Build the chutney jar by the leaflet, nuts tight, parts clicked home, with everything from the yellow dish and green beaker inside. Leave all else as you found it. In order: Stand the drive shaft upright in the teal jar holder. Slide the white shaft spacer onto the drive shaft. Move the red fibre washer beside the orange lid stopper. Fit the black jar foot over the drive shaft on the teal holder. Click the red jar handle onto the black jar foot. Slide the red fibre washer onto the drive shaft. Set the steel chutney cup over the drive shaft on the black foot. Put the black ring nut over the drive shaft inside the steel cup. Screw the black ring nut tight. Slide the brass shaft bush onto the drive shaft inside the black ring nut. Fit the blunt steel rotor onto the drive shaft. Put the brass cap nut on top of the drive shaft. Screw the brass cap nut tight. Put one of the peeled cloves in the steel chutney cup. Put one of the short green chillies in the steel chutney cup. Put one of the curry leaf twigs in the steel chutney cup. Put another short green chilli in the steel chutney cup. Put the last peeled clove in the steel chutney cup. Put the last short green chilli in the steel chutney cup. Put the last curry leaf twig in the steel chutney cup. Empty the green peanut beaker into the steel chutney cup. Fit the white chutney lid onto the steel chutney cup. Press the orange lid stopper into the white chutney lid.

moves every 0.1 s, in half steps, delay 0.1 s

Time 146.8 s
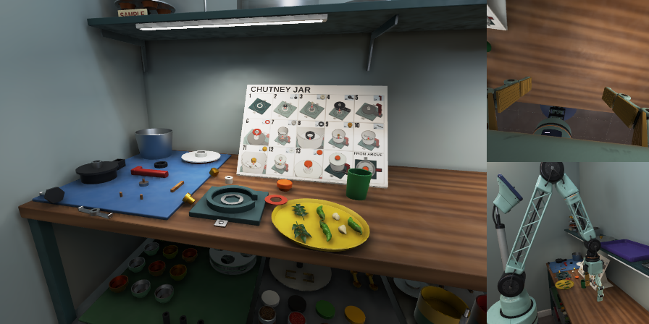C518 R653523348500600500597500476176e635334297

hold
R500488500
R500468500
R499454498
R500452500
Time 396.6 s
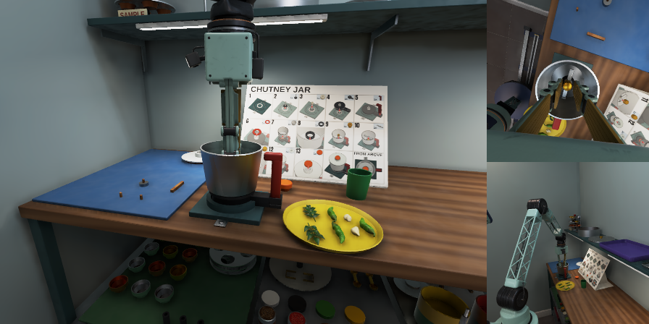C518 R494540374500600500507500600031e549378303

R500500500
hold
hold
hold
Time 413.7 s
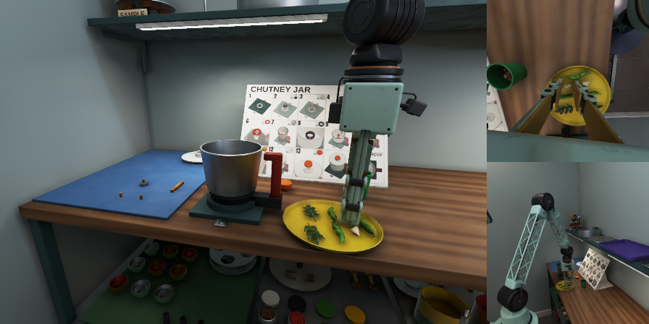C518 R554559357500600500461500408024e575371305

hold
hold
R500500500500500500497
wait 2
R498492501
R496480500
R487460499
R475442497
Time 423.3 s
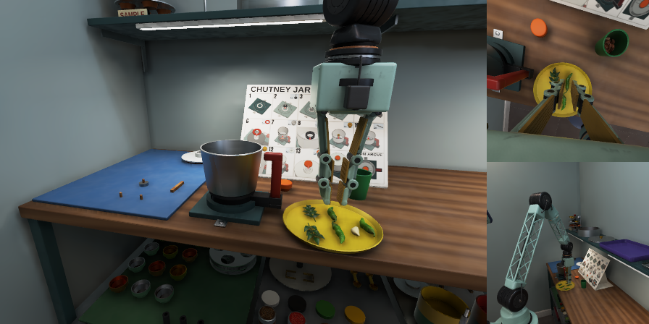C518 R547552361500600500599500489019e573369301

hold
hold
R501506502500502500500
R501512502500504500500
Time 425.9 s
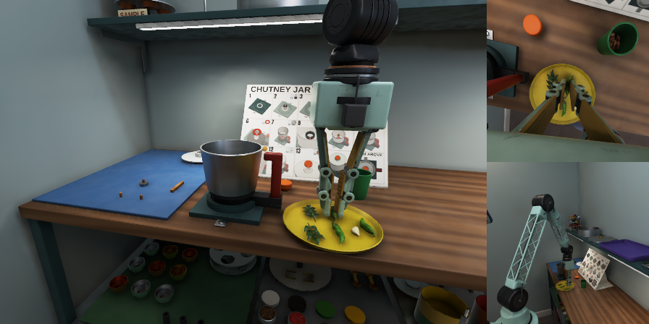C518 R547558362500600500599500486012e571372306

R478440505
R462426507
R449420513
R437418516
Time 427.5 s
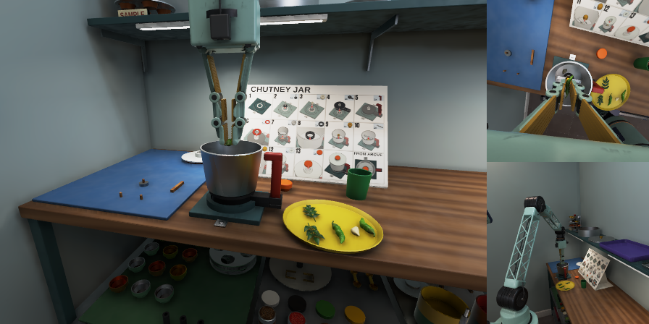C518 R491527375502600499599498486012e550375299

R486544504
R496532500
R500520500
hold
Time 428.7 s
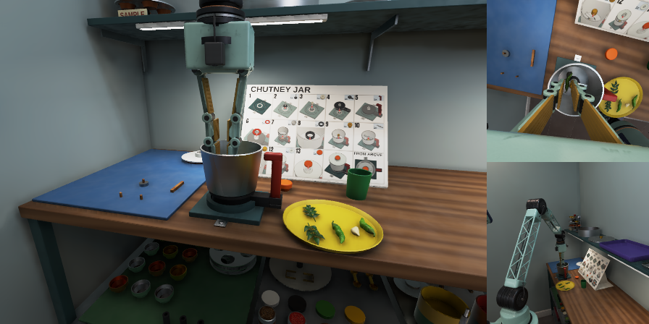C518 R490535375500600500599500486020e547378302

hold
hold
hold
hold
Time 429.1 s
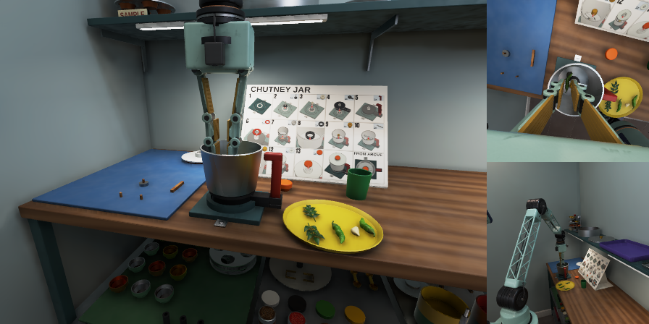C518 R490535375500600500599500486020e547378302

hold
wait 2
R500486500
R501470497500500500497
R512456486
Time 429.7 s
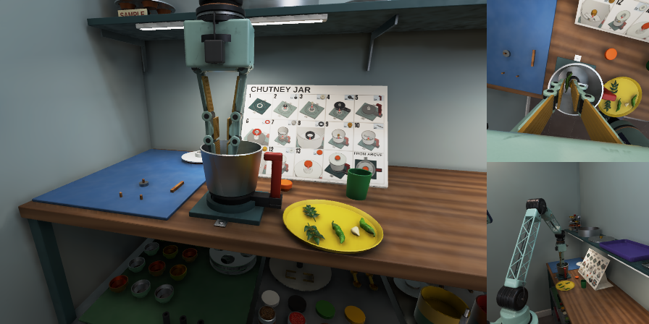C518 R490533375500600500599500486020e548378301

R523452473500498500500
R543460454500496500500
R558478437
R567494426497496499500
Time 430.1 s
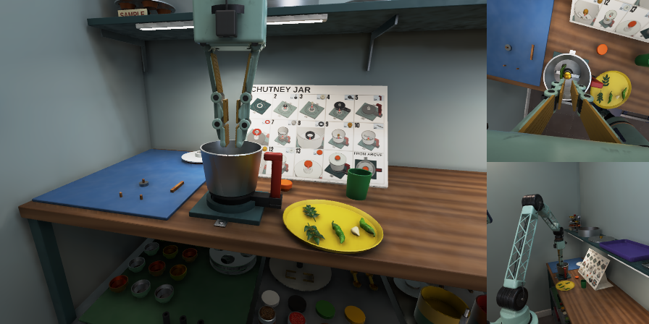C518 R496524368499600501599501487017e554371293

R572502424497496499500
R578514432497496499500
R580524442497496497500
R582538457497496497500
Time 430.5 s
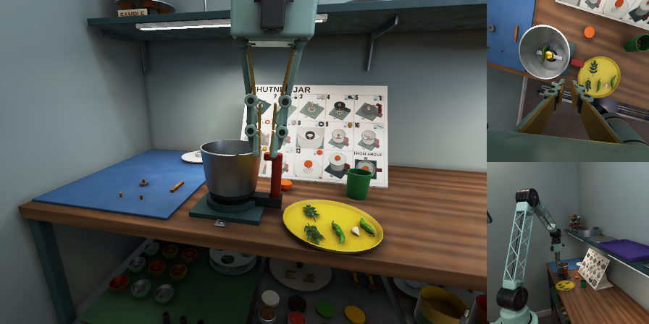C518 R515526351498600501600502491017e567362280

R586548466497496497500
R588558478498496496500
R585562486498496496500
R579562491498496496500
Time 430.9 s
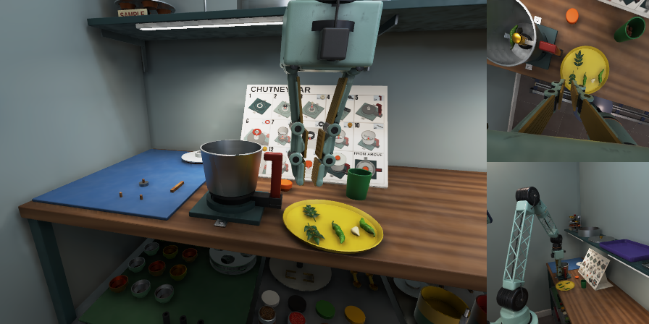C518 R531536346498600501600502493017e572361280

R569558495498496496500
R548552495
R525542498
R511530500
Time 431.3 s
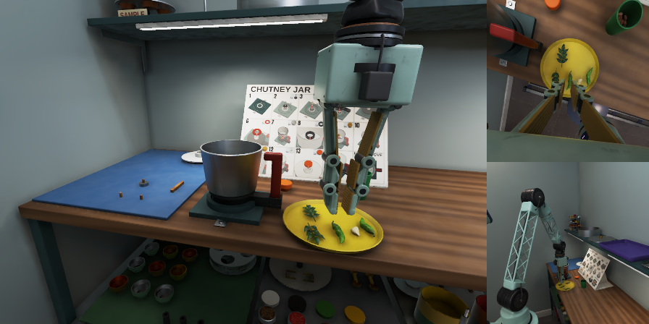C518 R544549344498600500600502496017e574363288

R504518500
R500508500
hold
R500500500
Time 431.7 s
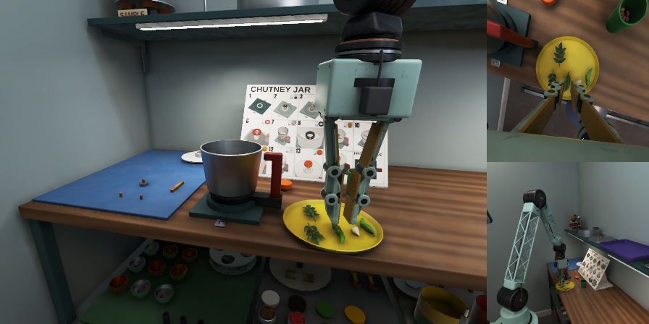C518 R544552344500600500600500495017e572365292

hold
hold
R497498508500498500526
R491494521500496500500
R483490542500494500500
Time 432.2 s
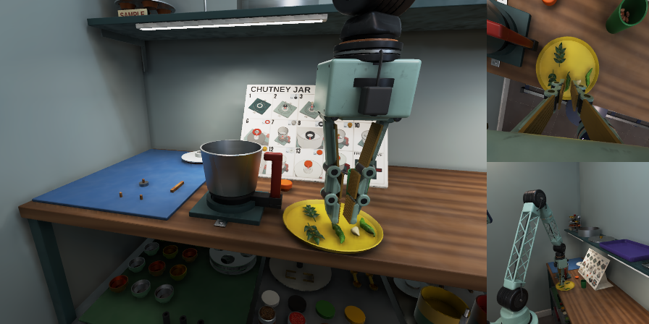C518 R544552345500600500600500496017e572365292

R477486558500492500500
R473488565500492500500
R474492563502492499500
R482504545502494499500
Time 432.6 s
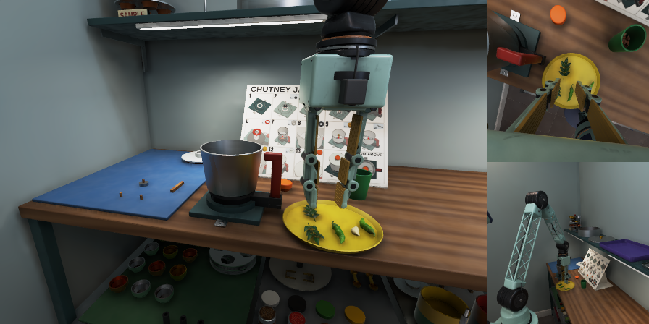C518 R540549356500600499600500501043e570368296

R489516524
R496518510
R499512503
R500506500
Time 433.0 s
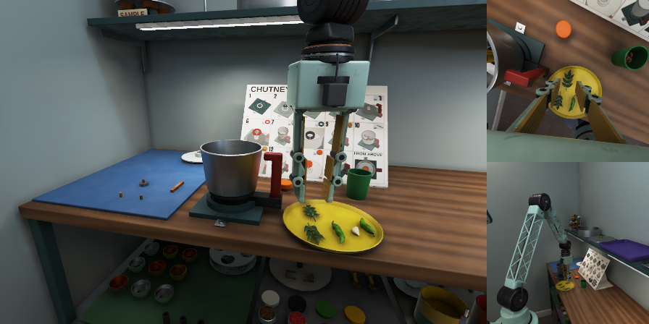C518 R537552363501600499600499504043e567371302

hold
R500500500501498502500
hold
R500500500500500500500
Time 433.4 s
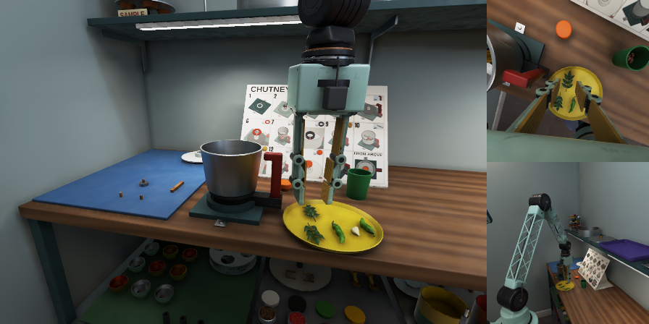C518 R537552363500600500600500505043e568371302

hold
hold
hold
R499506498
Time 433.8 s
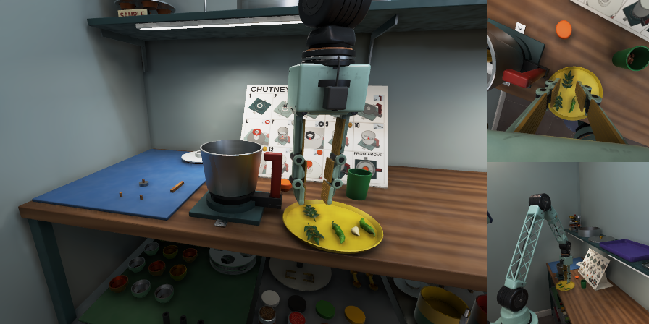C518 R537552363500600500600500505043e568371302

R501512497500502500500
R499520498
R499526498
R499526498
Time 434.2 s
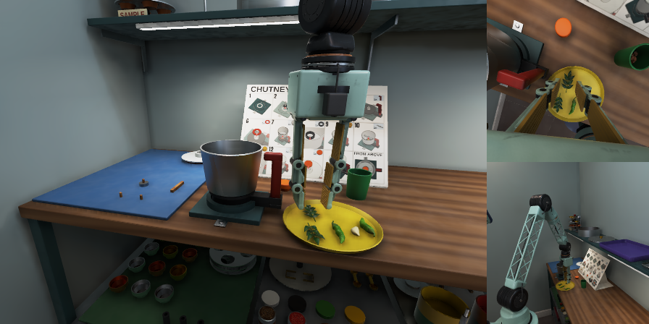C518 R537556363500600500600500504043e566373305

R501520497
R500514500
R500508500
hold
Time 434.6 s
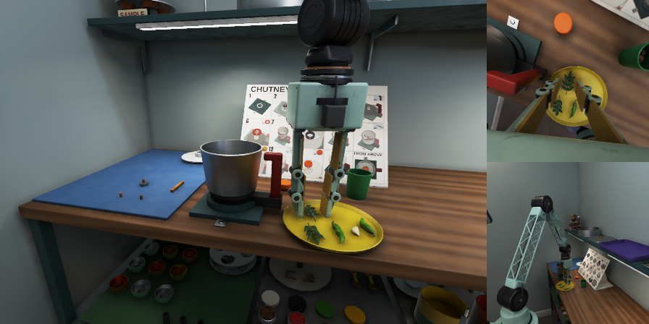C518 R537560362500600500600500504043e565375307

R500500500
hold
hold
hold
R500500500500500500492
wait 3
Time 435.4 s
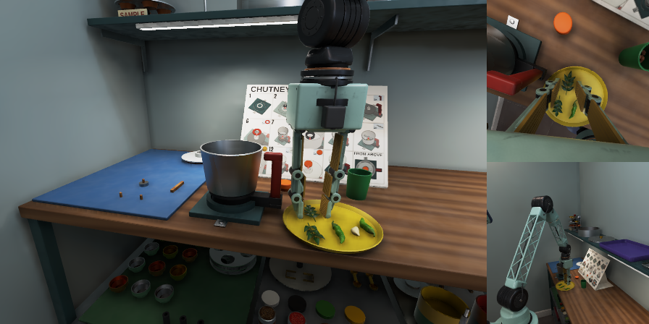C518 R537560362500600500600500504043e565375307

hold
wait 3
R500490500
R500478500
R500472500
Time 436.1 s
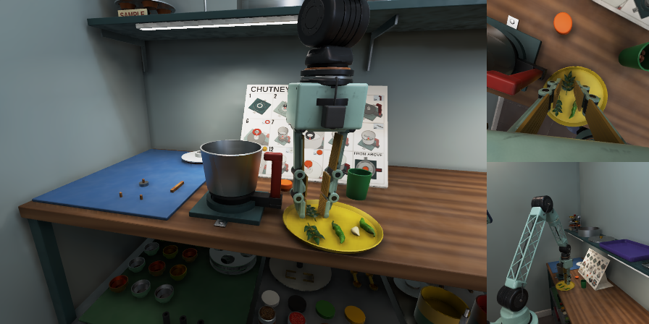C518 R537559362500600500600500504035e565374306

R500478500
R500488500
hold
R500500500
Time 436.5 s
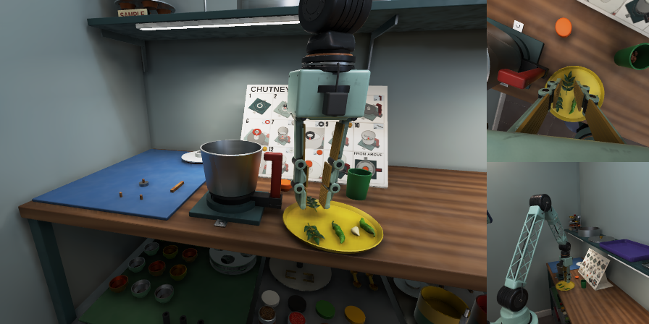C518 R537554362500600500600500504035e567372303

hold
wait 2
R499490498
R496478495
R486452487
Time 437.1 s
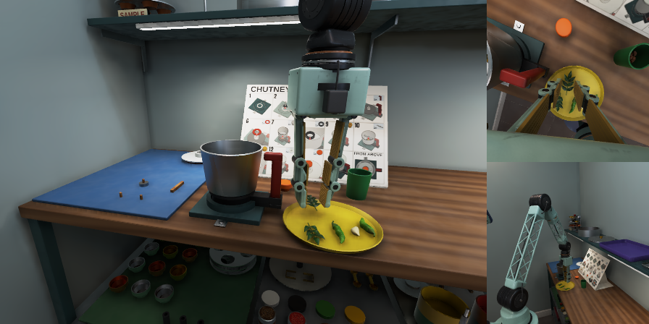C518 R537553362500600500600500504035e567371302

R476430480
R471412471
R468412470
R459418474
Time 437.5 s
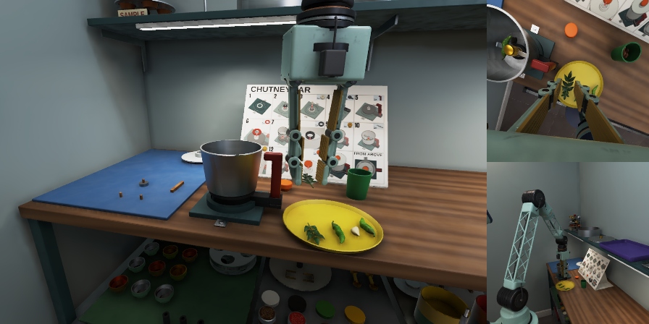C518 R530534356500600501600500504035e571363286

R449430482
R434452497
R421474509
R411490526
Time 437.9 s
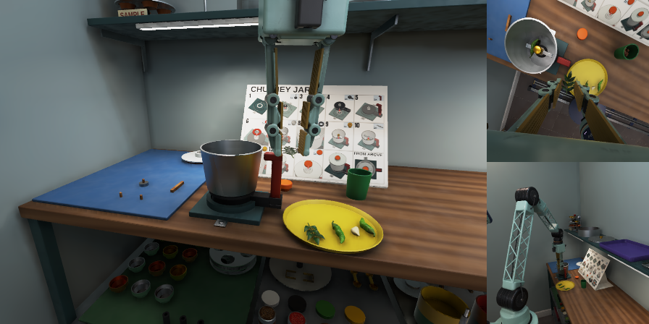C518 R519523355501600501600499504035e570361280

R412498539
R430504560
R450508573
R471520564
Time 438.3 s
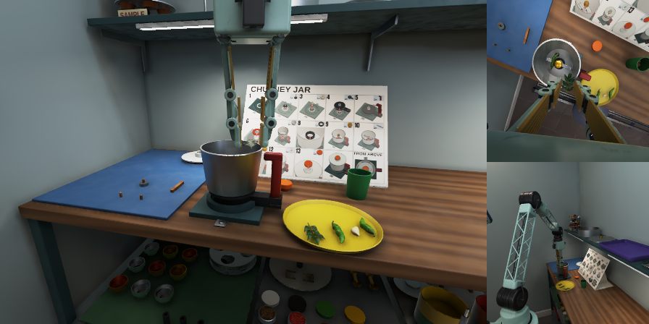C518 R503522364502600500600498504035e560367288

R483534546
R493540525
R498540510
R500528500
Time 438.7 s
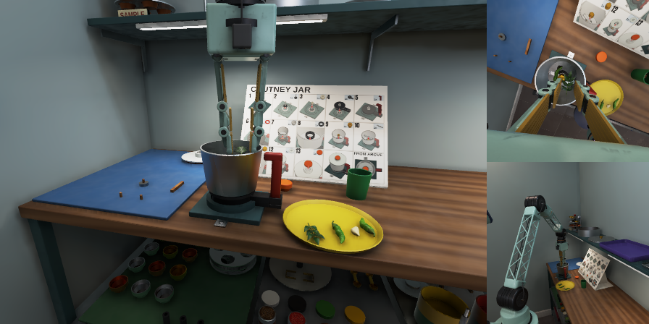C518 R499529373501600499600499504035e554373297

R501518502
hold
R502502499
hold
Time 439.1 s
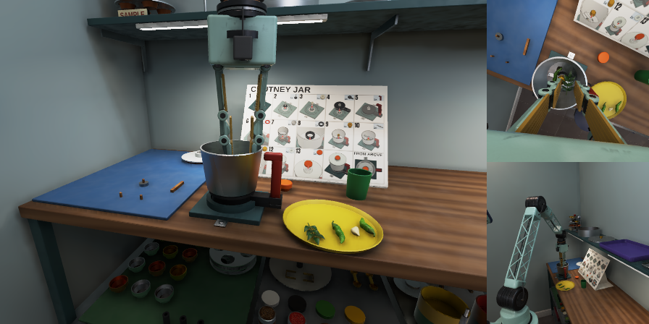C518 R499533373500600500600500504035e554374299

hold
hold
R500500500500500500506
hold
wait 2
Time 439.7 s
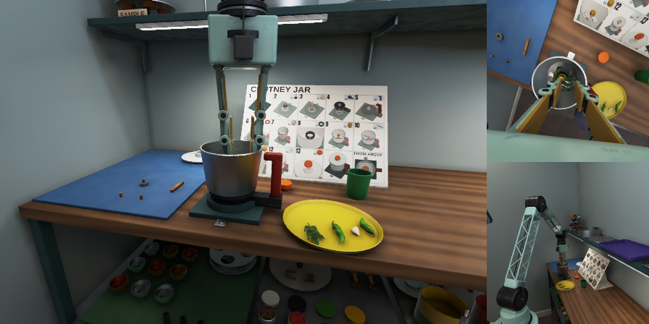C518 R500533373500600500600500504036e554374299

hold
hold
hold
hold
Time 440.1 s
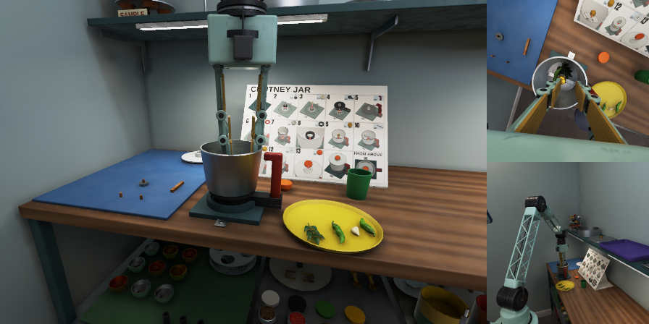C518 R499533373500600500600500504041e554374299

hold
hold
hold
hold
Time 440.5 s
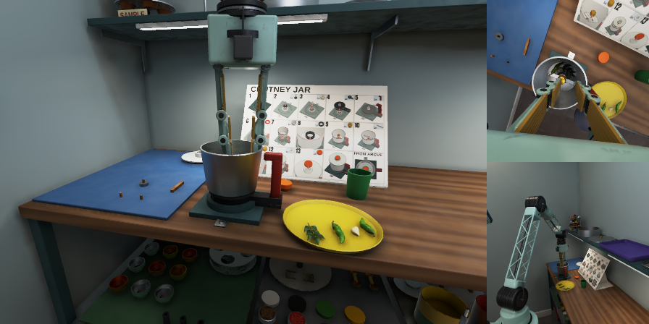C518 R499533373500600500600500504041e554374299

R500488500
R502474499500500500483
R512454493500502500500
R525444483
